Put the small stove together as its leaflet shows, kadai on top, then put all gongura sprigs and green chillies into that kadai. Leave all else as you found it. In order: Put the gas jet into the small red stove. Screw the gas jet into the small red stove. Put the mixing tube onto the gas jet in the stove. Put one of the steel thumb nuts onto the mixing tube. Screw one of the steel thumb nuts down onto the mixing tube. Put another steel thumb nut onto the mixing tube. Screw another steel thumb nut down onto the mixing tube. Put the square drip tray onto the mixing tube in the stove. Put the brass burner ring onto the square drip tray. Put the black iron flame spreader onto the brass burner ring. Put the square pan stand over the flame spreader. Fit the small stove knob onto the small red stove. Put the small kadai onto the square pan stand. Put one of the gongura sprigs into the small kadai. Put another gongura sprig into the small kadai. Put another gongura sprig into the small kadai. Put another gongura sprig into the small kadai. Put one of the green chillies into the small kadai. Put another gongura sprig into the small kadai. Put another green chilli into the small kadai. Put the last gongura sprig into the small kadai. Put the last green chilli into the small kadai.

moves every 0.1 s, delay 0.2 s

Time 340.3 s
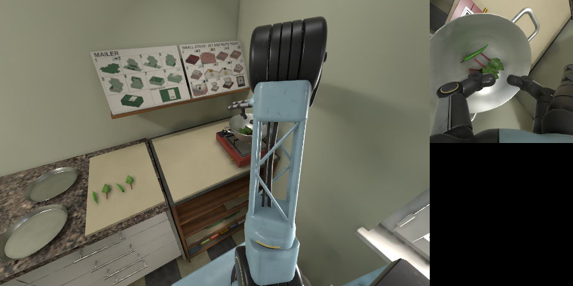C539 R543616447464590522420458543021t500477658i530624658m500521661r470624658e530516331

R438498471501490495500
R438500471501490495500
R438502471500490495500
R437505472500490495500
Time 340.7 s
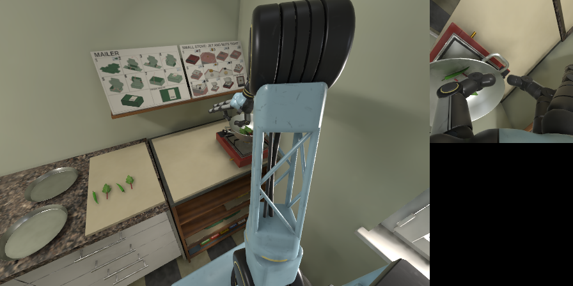C539 R518614435467593519413463531021t500477658i530624657m500521661r470623658e526511316

R438507472500490495500
R438510472500490495500
R438512472500490496500
R439515472500489496500
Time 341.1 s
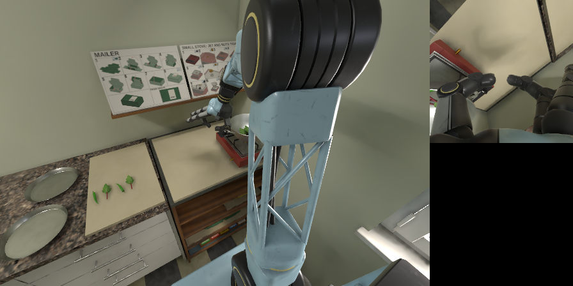C539 R495615425472595516407469520021t500477658i530624657m500521661r470623658e523508307

R440518472500489496500
R440520472499490496500
R441521473499490496500e479503504
R441521473500489496500
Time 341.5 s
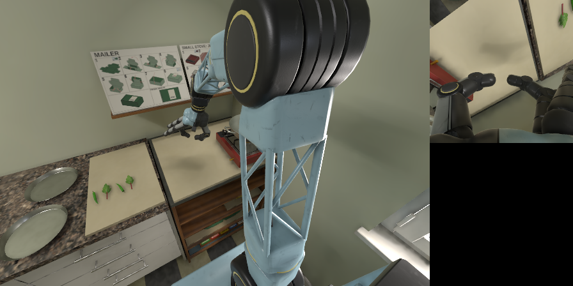C539 R466623411477597511403476503021t500477658i530624657m500521661r470623658e519508304

R440521472500489497500
R441522473499490497500
R441521473499490497500
R440521473499489497500
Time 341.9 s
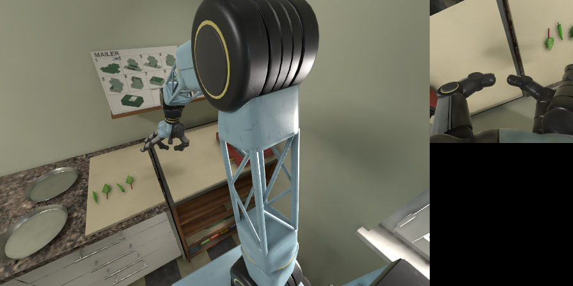C539 R442632400481598508402482489021t500477658i530624657m500521661r470623658e509510307

R440521472499489497500
R441522473499489497500
R441522473499490497500
R442522473499490497500e460517508
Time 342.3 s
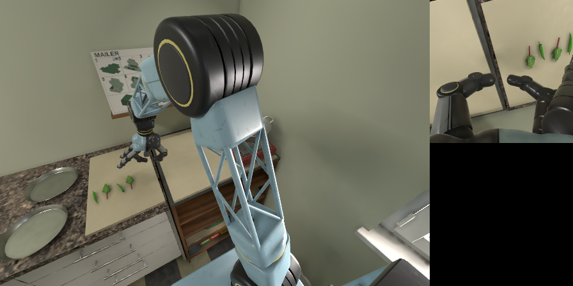C539 R420640390485599504404487476021t500477658i530624657m500521661r470623658e497514311

R441522473499490498500e459519507
R442523474499490498500e459522507
R445525475498491498500e460524507
R449526476499492499500
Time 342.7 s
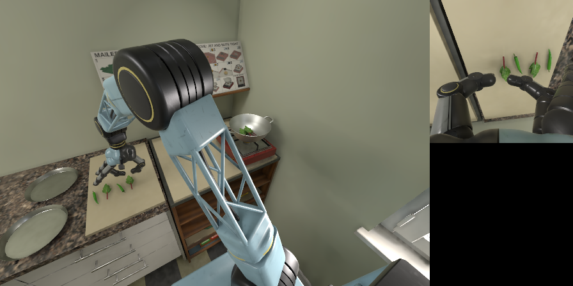C539 R392651377491600500408492461021t500477658i530624657m500521661r470623658e480522315

R452527478499493499500
R461524481499495500500
R469520486499497500500
R482512491
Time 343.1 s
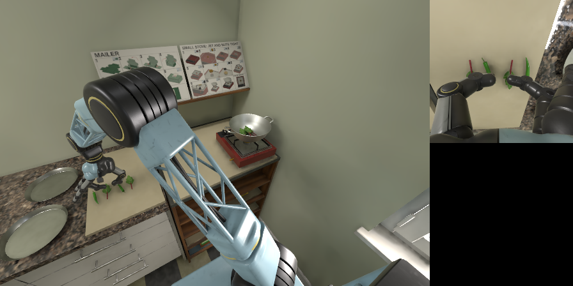C539 R371662367495600497413494451021t500477658i530624657m500521661r470623658e463532318

hold
hold
hold
hold
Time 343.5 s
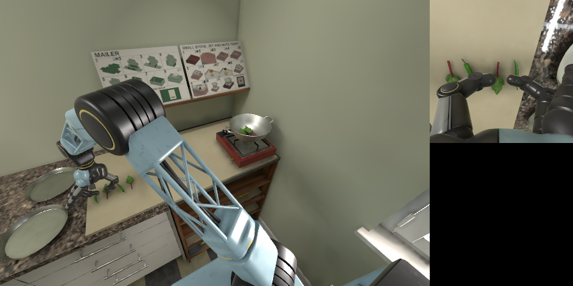C539 R365666363495600497414494449021t500477658i530624657m500521661r470623658e456538319

hold
R500508504500502500500
R499516507500504500500
R499518506
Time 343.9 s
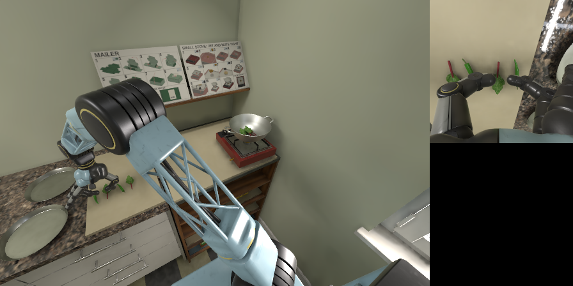C539 R365666364494600497414493449021t500477658i530624657m500521661r470623658e457538319

R500514503500502501500
R501512501
R501511501
R500507501
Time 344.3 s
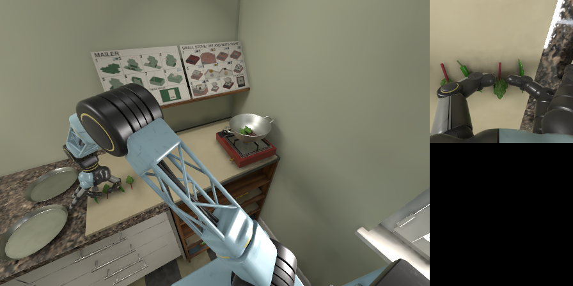C539 R365673366494600497412493453021t500477658i530624657m500521661r470623658e454541321

R500502500
Rt500501501m500498500
Rt500504501m500494500
hold
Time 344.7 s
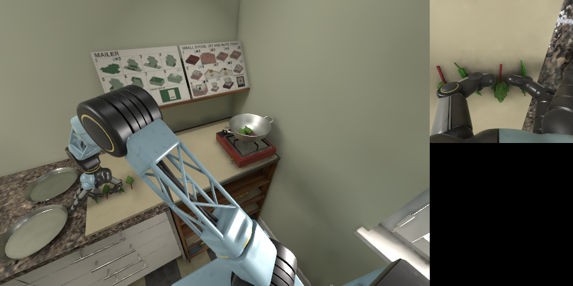C539 R365675366493600497412493453020t500477657i530624657m500521661r470623658e453542322

Rt500504500m500494499
Rt500504500m500494500
Rm500495500
Rt500504500m500495500
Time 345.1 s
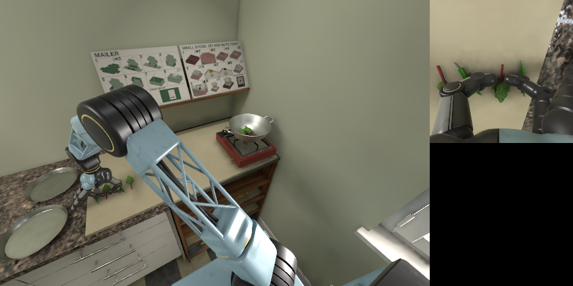C539 R365675366493600497412493453010t500481658i530624657m500514660r470623658e453542322

Rt500504500m500495500
Rt500504500
Rt500504500
Rt500505500
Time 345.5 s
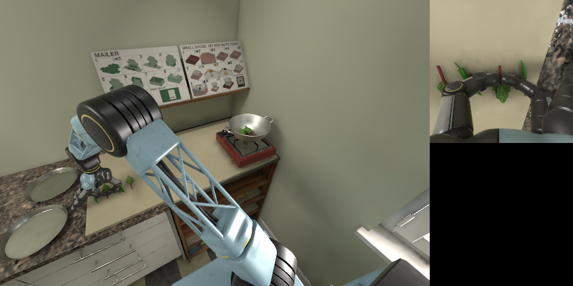C539 R365675366493600497412493453002t500484658i530624657m500509660r470623658e453542322

hold
Rt500501498i500499501m500495497r500501499
Rt500503497i500493506m500490494r500497502
Rt500505496m500487492r500493506
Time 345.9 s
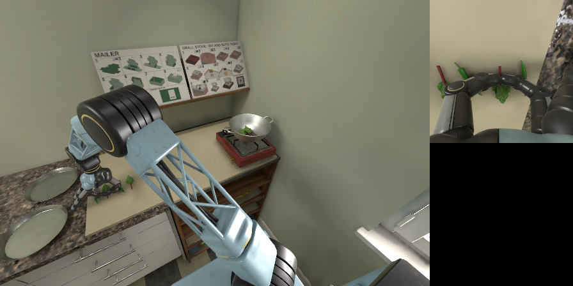C539 R365675366493600497412493453000t500487658i530624657m500508661r470623658e453542322

R500498500t500506496i500492506r500491507
R500494500t500507496i500492506m500489494r500493505
R500489500i500492506r500494504
R501485500i500492505r500494504
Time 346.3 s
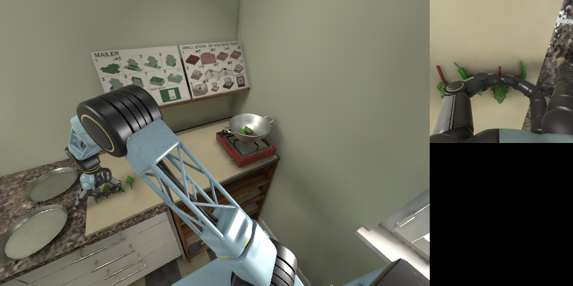C539 R365675366494600497412493453000t500486658i530616664m500506660r470614666e453542321

R500482500i500492505r500493504
R500483500i500492505
R500489500i500492505r500495503
Ri500492504r500495503
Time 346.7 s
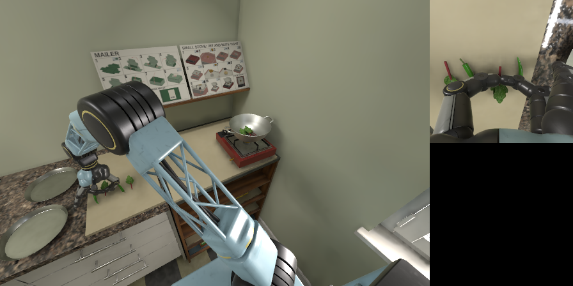C539 R365669366493600497412493453000t500486658i530607670m500506660r470607671e455539320

hold
hold
R510491504500501500500i500497501
R521482509500502501500
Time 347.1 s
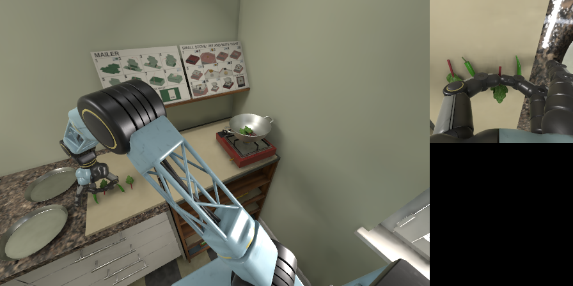C539 R364667366493600497412493453000t500486658i530597675m500506660r470600674e456539320

R535472516500503503500e531476495
R545468520500504504500
R552467523500505504500
R556468525500505504500
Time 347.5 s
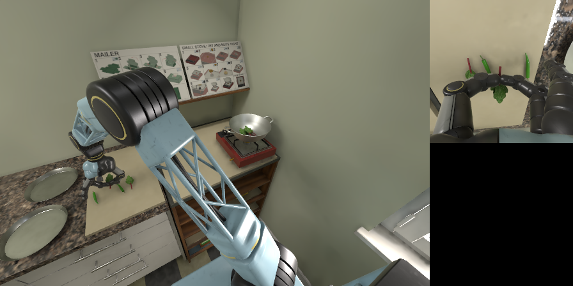C539 R375658371490600497411490456000t500486658i530595676m500506660r470600675e463533319

R558472526499505504500
R559474527499505505500
R560475527499506505500
R560475526500506505500
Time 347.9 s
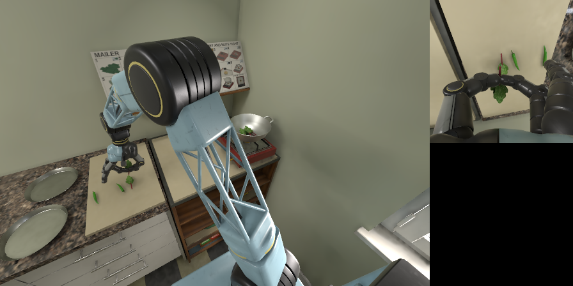C539 R398646381483599498409484463000t500486658i530595676m500506660r470600675e483521317

R559476526499505505500
R560477527499505504500
R560477528499506504500e528490489
R559476527499506505500e525492489
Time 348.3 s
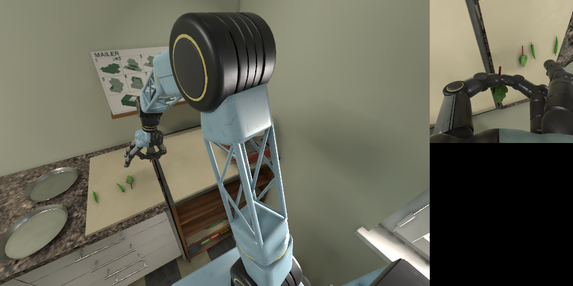C539 R420637391476597499408477469000t500486658i530595676m500506660r470600675e501514314

R559475526499505505500
R560477527499505505500
R560477527498506505500
R559477527498506505500
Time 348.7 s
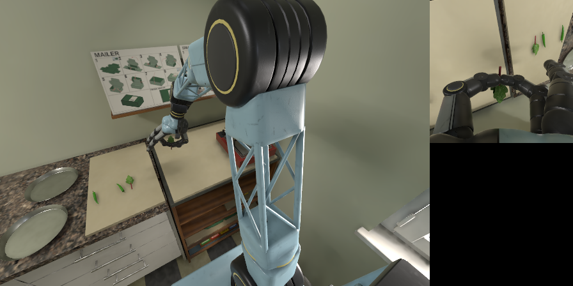C539 R447625404468595500408468478000t500486658i530595676m500506660r470600675e513510309

R560479528498505504500
R561481528498505504500
R562485528498505503500
R562487528499504503500
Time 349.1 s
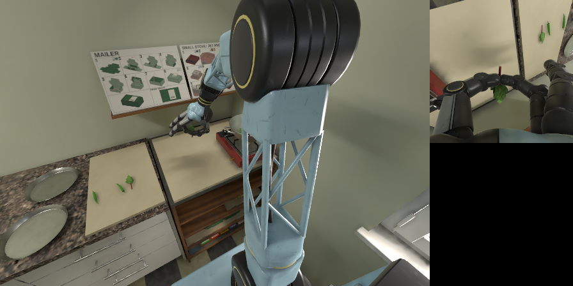C539 R469617414461592501409462485000t500486658i530595676m500506660r470600675e520509309

R562490528499504502500
R562492528498504501500
R562496528498504501500
R563498529498504500500e508511531
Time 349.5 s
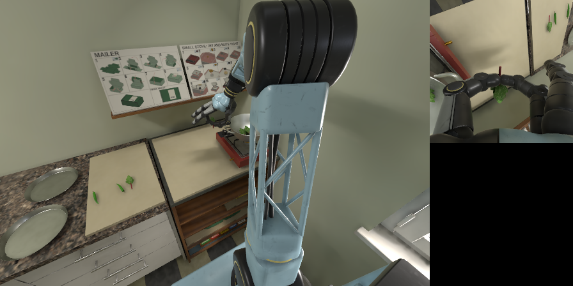C539 R498610427457590502410457493000t500486658i530595676m500506660r470600675e525510315

R563500529499504500500e509513534
R561501529499503500500e512515535
R559506526499503500500e515517535
R554512524499503500500e515518534
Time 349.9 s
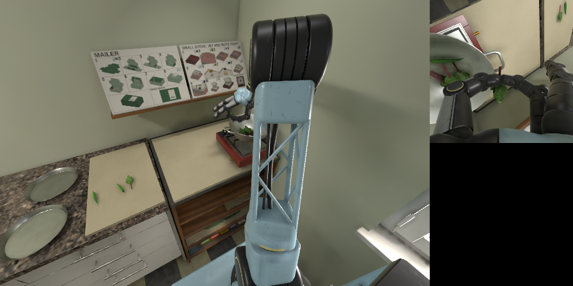C539 R525609439456590502410456499000t500486658i530595676m500506660r470600675e529515328

R540520518
R526526512499502499500
R514530506
R508532504t500505497m500492495
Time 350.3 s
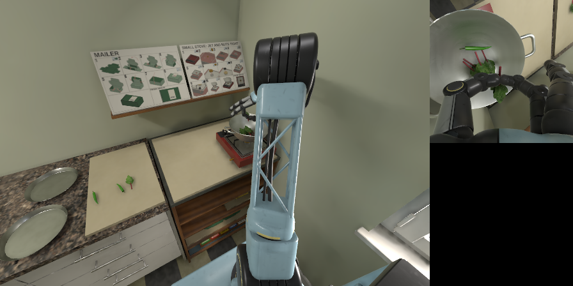C539 R543614448456590501410456502000t500486658i530595676m500506660r470600675e535522342

R503531502t500502499m500497499
R501528500t500499500m500501500
R500516499
Rt500499500m500501500
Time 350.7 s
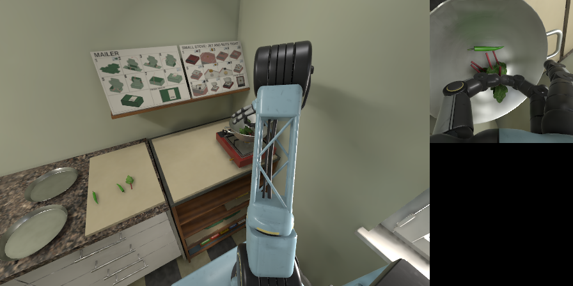C539 R547628450456590501410456503000t500486658i530595676m500506660r470600675e537526348

R500499500t500496500i500512494m500506500r500510494
Rt500493501i500520489m500509500r500514491
Rt500490500i500520488m500511500r500514491
Ri500516489m500509500r500513490
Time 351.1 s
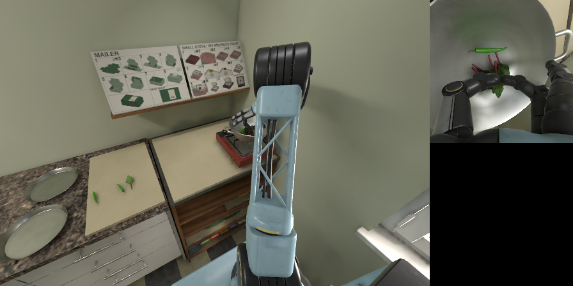C539 R548631450456590501410456503003t500484658i530601673m500510660r470605672e537527349

Rt500496500i500511491r500511491
Rt500499500i500507494r500508493
R500494500t500501500i500503497r500505496
R499479499i500505496r500503498
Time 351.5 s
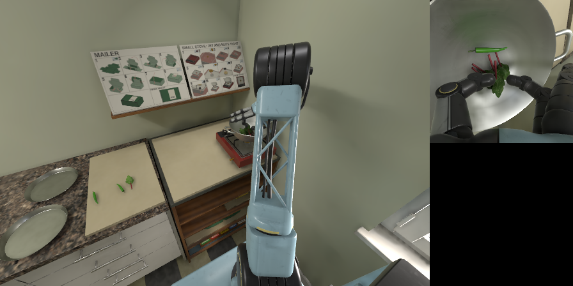C539 R548631450457590501410456503021t500476658i530621660m500520660r470621660e537527349

R494465497
R482459492501498499500i500503497
R466465485501497498500
R449479478502495497500
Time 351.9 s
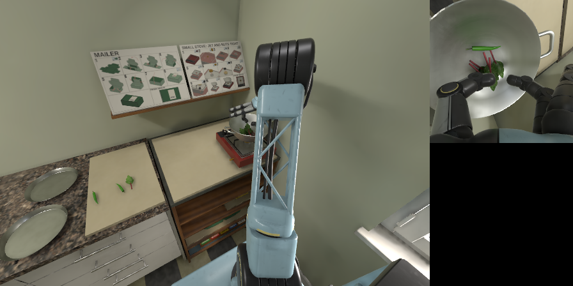C539 R546621449457590502410457503020t500477658i530624657m500521660r470624657e536525346

R438491473502494497500r500501499e477481464
R434497471502494496500
R434500471501494496500
R434501471501494496500r500502498
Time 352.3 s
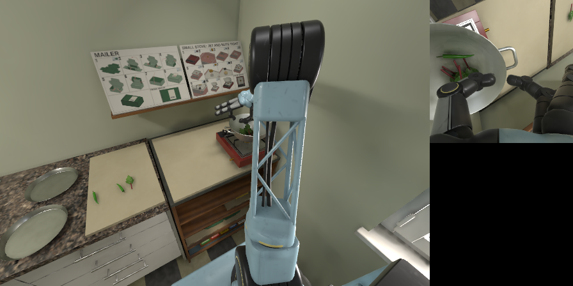C539 R528614441460592502409460496020t500477658i530625657m500521660r470624658e529517333

R435504472501494496500
R434507471502494497500
R435509471502493497500
R436512472501493497500
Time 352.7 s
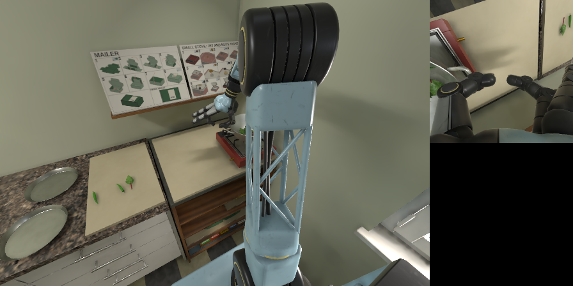C539 R497615427466594500407467487020t500477658i530625657m500521660r470623659e523512319

R436514473501494496500
R436517473501494496500
R437519472501494497500
R437520472501493497500
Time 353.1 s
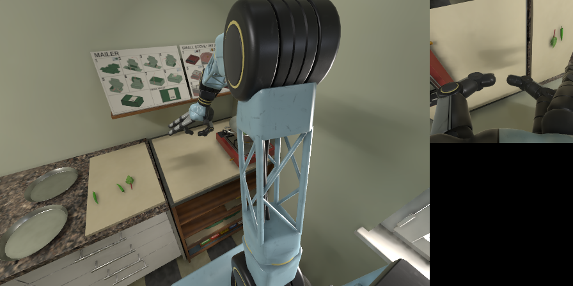C539 R470621415472596500407472477020t500477658i530625657m500521660r470623659e518510312

R437520472501493497500
R437520472501494497500e475505502
R437521473501494497500
R437520473501493497500
